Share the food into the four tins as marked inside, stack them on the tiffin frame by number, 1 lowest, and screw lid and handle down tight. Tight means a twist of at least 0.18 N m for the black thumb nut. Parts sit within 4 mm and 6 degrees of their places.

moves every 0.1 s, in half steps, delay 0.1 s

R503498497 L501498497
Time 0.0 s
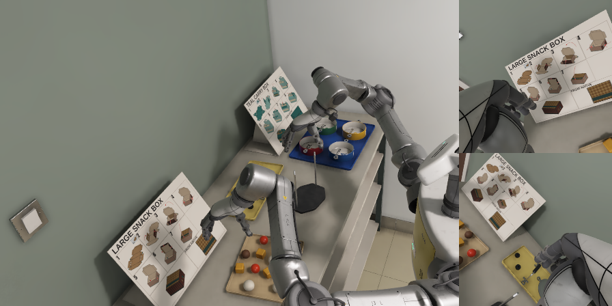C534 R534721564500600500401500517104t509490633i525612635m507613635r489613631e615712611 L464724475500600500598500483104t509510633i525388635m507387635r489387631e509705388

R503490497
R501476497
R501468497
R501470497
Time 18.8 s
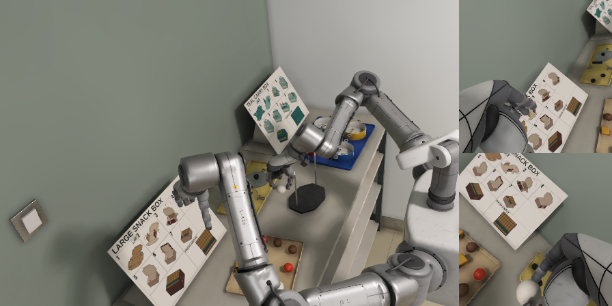C534 R510744550500600500405500531019t514525634i517573635m507547574r489545566e602690603 L450687458500600501551500414104t509510633i525388635m507387635r489387631e494699384

R536452596501524497500
R537466599499524498500e570494516
R539480603500524500500e567502515
R540496605502524499500e563512517
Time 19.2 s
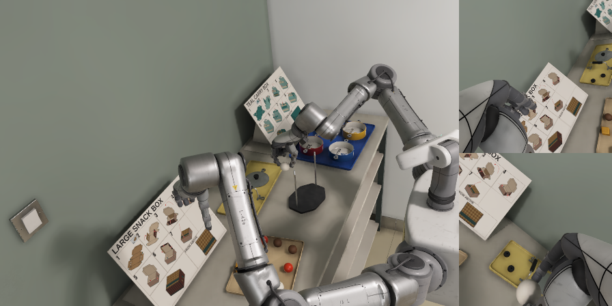C534 R517737568500600499411501545019t514525634i517573635m507547574r489545566e613689606 L450687458500600501551500414104t509510633i525388635m507387635r489387631e494699384

R540510605502524499500e557520517
R539520603502524499500e552522515
R538524601502524499500e551522513
R538526601502524499500e548520510
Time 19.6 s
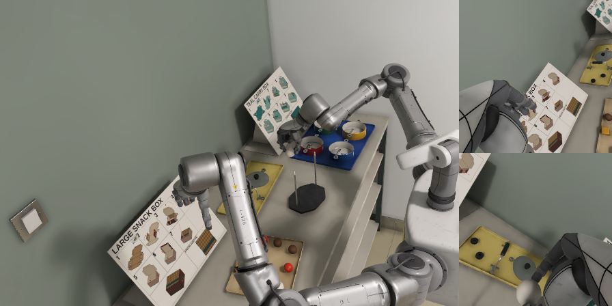C534 R524739590500600499420501559019t514525634i517573635m507547574r489545566e627692610 L450686459500600501551500414104t509510633i525388635m507387635r489387631e494699384

R537528599500524500500
R539532599500522500500
R538536597503522501500
R538538595503524501500
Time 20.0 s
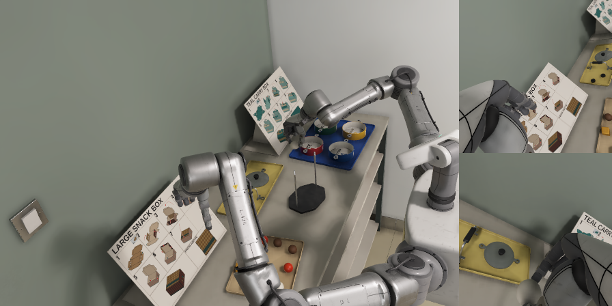C534 R533747614500600499432501573019t514525634i517573635m507547574r489545566e639698612 L450686459500600501551500414104t509510633i525388635m507387635r489387631e494699384

R538542595502524499500
R535546594502522499500
R534548592503522501500e517516504
R533548590501520502500
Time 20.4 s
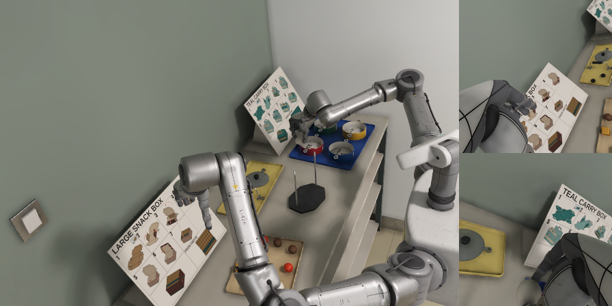C534 R539755631500600500443501582019t514525634i517573635m507547574r489545566e644702613 L450686459500600501551500414104t509510633i525388635m506387635r489387631e494699384

R536548591500520500500
R536552591500520500500
R535554587503520501500
R530556583503518501500
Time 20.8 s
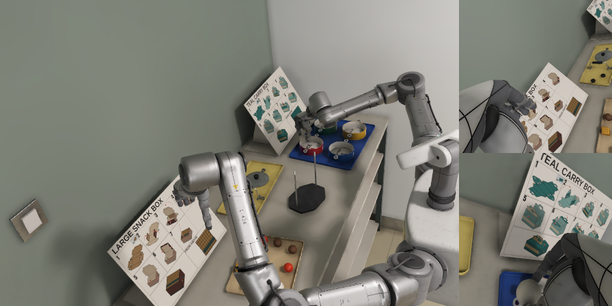C534 R547768653500600499458501591019t514525634i517573635m507547574r489545566e647707614 L450686459500600500551500414104t509510633i525388635m506387635r489387631e494699384

R527556575503516501500
R520550552503510501500
R512538530500506500500e486510504
R506520510
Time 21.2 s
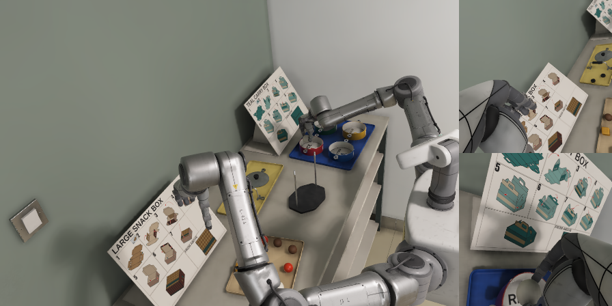C534 R551778665500600499465501594019t514525634i517573635m507547574r489545566e646710615 L450686459500600500551500414104t509510633i525388635m506387635r489387631e494699384

R500504500
R498498496503500501500
hold
hold
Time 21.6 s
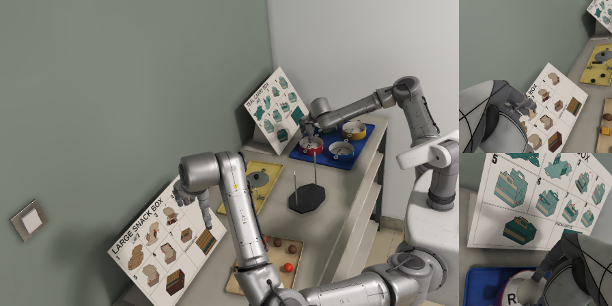C534 R551780666500600500466500594019t514525634i517573635m507547574r489545566e645710615 L450686459500600500551500414104t509510633i525388635m507387635r489387631e494699384

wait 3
R500496496
hold
hold
R501498497
hold
R502504499
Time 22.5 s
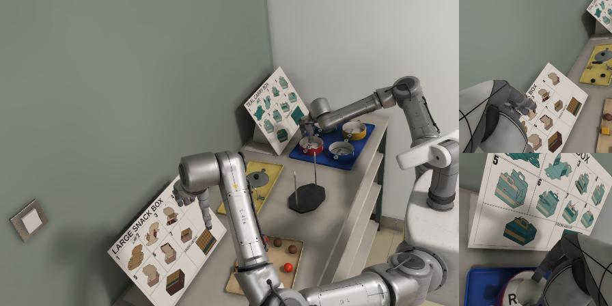C534 R551780665500600500466500594019t514525634i517573635m507547574r489545566e645710615 L450686459500600500551500414104t509510633i525388635m506387635r489387631e494699384

R499518503
R497532503
R499544503
R500542500
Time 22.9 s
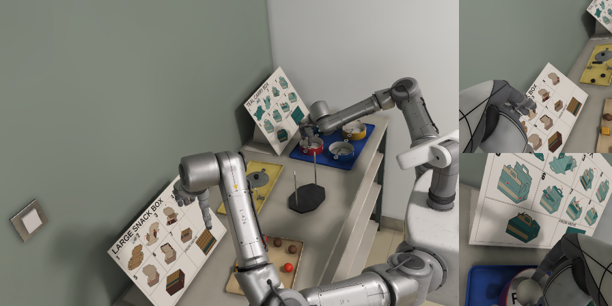C534 R550786666500600500465500594019t514525634i517573635m507547574r489545566e643713616 L450686459500600500551500414104t509510633i525388635m506387635r489387631e494699384

R502534499
R501520497
hold
hold
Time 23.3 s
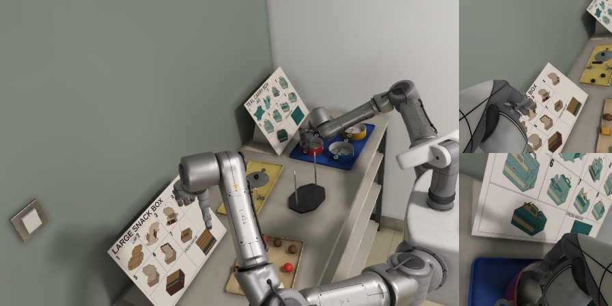C534 R550791666500600500466500594019t514525634i517573635m507547574r489545566e643715617 L450686459500600500551500414104t509510633i525388635m506387635r489387631e494699384

hold
Rt500503500i500497500r500500499
R502496499t500501500i500499500r500500499
Rt500499500i500501500r500500501
R502492499r500500501
R501484497t500499500i500501500
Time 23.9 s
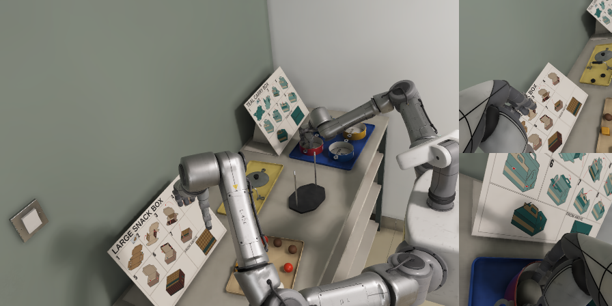C534 R550791666500600500465500594020t514524634i517574635m507547574r489545566e643715616 L450686459500600500551500414104t509510633i525388635m506387635r489387631e494699384

R501470497t500499500i500501500
R501452497t500496500i500505500m500500502r500499502
R500434496t499493500i500509500r500499503
R497424484500494500500t498490500i499511500m500499503r500499504e506472493
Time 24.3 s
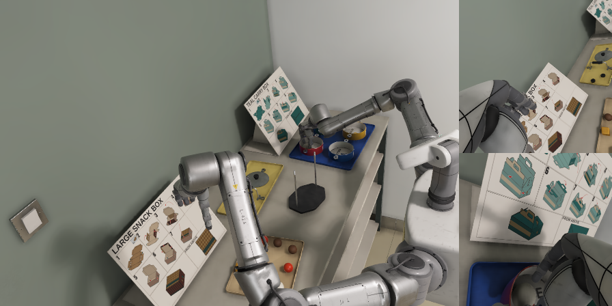C534 R550784666500600500466500594024t514522634i517577635m507547575r490544567e644712616 L450686459500600500551500414104t509510633i525388635m506387635r489387631e494699384

R493420468500488500500i500509500m500500504e510470492
R485422443500480500500t500496500i500505500e510472492
R479430424499474498500r500500501
R473438409500470500500
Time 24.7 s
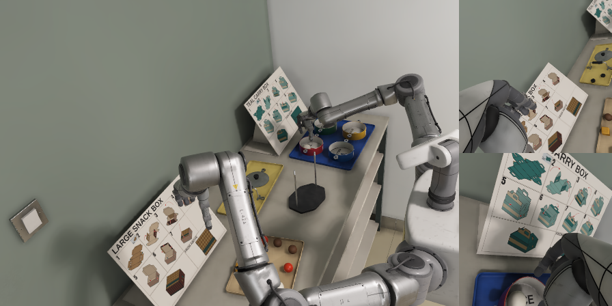C534 R549770660500600500458500591037t513513634i516587635m506546579r490543571e647707614 L450686459500600500551500414104t509510633i525388635m506387635r489387631e494699384

R473448405500468500500
R472452401498468501500m500500501
R473456399497468499500
R470458398499466498500
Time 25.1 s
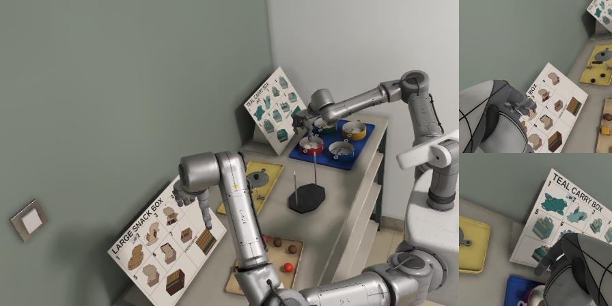C534 R542757638499600500437499578038t512513634i516588635m506547580r490543571e649703613 L450686459500600500551500414104t509510633i525388635m506387635r489387631e494699384

R470458398499464498500e483480496
R470460398498464501500e481478495
R469462396498464501500
R471466395498462501500
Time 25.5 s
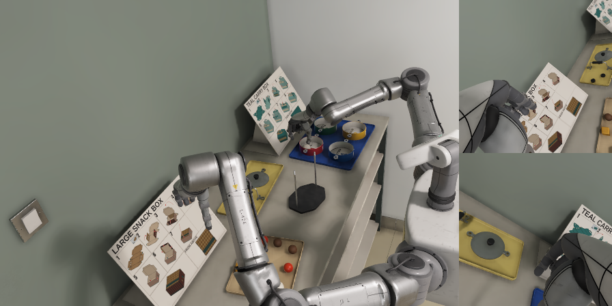C534 R537750620500600501422500562038t512513634i516588635m506547580r490543571e647700612 L450687459500600500551500414104t509510633i525388635m507387635r489387631e494699384

R471470395497462499500
R469474396497462499500
R468476394498462501500
R470476393498462501500e453480496
